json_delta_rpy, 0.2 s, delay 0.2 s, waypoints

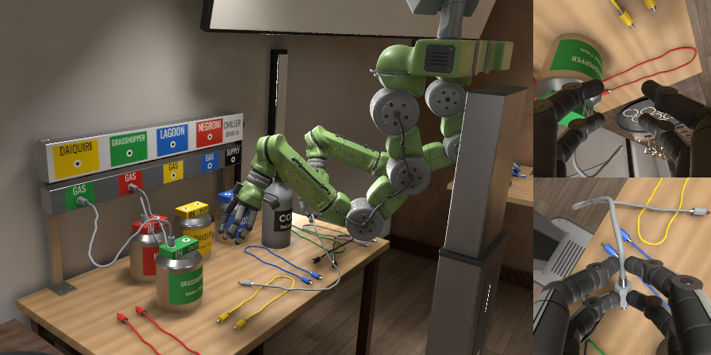R 374 73 198, -22 40 -89, 86 52 2, 3, tips 18 -9 148, 18 10 148, -18 11 146, -18 -10 146. L 392 460 242, 20 44 -88, -82 57 10, 34, tips 19 25 147, 18 -25 147, -18 -25 147, -18 25 147. Base. Camera -413 1390 767, 57 -77 -28, -80 -61 4

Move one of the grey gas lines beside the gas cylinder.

{"right": {"position": {"x": 7.0, "y": -1.0, "z": -5.0}, "rotation": {"roll": 0.1, "pitch": 0.0, "yaw": 0.0}, "grip": 0.00, "thumb": {"thumb_x": 0.0, "thumb_y": 14.0, "thumb_z": -6.1}, "index": {"index_x": 0.0, "index_y": -18.0, "index_z": -8.1}, "middle": {"middle_x": 0.0, "middle_y": -12.0, "middle_z": -5.0}, "ring": {"ring_x": 0.0, "ring_y": 11.0, "ring_z": -5.0}}, "left": {"position": {"x": -0.5, "y": -0.1, "z": 0.6}, "thumb": {"thumb_x": 0.0, "thumb_y": 0.2, "thumb_z": -0.1}, "index": {"index_x": 0.0, "index_y": 0.3, "index_z": -0.1}, "middle": {"middle_x": 0.0, "middle_y": -0.1, "middle_z": -0.1}, "ring": {"ring_x": 0.0, "ring_y": 0.6, "ring_z": -0.1}}, "base": {"forward": -0.4, "left": -0.3, "turn_left": 0.0}}
